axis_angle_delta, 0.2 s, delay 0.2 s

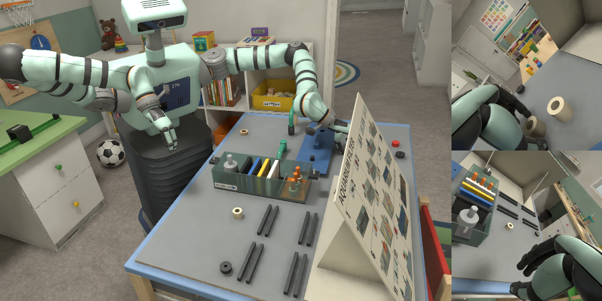R 460 -132 920, 0 0 -100, 100 0 0, 17, tips 12 24 105, 20 54 105, 5 55 106. L 681 372 788, 18 15 -97, -74 -63 -23, 22, tips 13 -16 105, 13 -63 106, 6 -37 62. Base. Camera 1226 -375 1364, -75 41 -52, 54 83 -11

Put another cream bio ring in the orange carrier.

right position: 0.0 0.0 0.0; gripper: 1.7; thumb: 0.0 0.1 0.0; middle: 0.0 -0.1 0.0
left position: 0.0 0.0 0.0; gripper: 1.2; thumb: 0.0 -0.6 0.0; index: 0.0 0.8 0.0; middle: 0.0 0.0 0.0
base: 0.0 0.0 0.0
